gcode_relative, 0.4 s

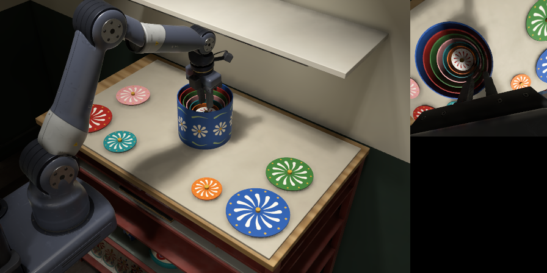R 576 -77 182, 10 -2 -99, -15 -99 0, 24. Base. Camera -368 -825 1038, 60 48 -64, 62 -78 0

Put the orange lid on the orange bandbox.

G91 G1 X-67.5 Y-55.6 Z-13.8 A0.2 B-0.4 C-5.3 S31.3
